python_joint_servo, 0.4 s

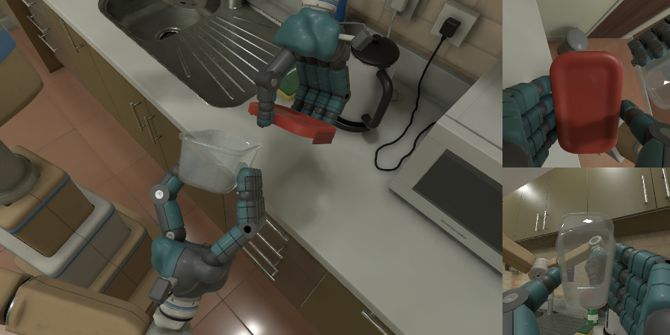R joints 40 -5 42 122 -92 -11, 544 124 326, -14 83 53, 99 17 0, 69, tips 0 -49 180, 43 46 183, 14 46 183, -14 46 183, -43 46 183. L joints 35 47 81 85 -102 80, 575 324 280, 12 -62 -78, -48 -72 50, 92, tips 0 61 180, 43 -56 184, 14 -56 184, -14 -56 184, -43 -56 184. Torso joints 668. Camera 703 -85 757, -24 48 -84, 88 48 2
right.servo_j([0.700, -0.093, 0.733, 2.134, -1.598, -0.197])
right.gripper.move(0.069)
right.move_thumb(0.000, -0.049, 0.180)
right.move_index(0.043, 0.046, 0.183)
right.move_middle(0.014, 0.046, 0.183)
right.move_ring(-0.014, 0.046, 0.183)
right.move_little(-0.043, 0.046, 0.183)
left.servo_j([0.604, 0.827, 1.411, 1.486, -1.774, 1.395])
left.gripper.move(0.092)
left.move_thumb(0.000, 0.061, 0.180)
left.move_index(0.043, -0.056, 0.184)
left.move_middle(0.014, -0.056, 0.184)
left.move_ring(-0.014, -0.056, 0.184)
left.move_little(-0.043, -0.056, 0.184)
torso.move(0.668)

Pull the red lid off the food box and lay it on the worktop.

right.gripper.move(0.054)
right.move_thumb(0.000, -0.027, 0.176)
right.move_index(0.043, 0.035, 0.183)
right.move_middle(0.014, 0.035, 0.183)
right.move_ring(-0.014, 0.035, 0.183)
right.move_little(-0.043, 0.035, 0.183)
left.servo_j([0.589, 0.672, 1.361, 1.079, -1.825, 1.673])
left.gripper.move(0.077)
left.move_thumb(0.000, 0.037, 0.178)
left.move_index(0.043, -0.046, 0.184)
left.move_middle(0.014, -0.046, 0.184)
left.move_ring(-0.014, -0.046, 0.184)
left.move_little(-0.043, -0.046, 0.184)
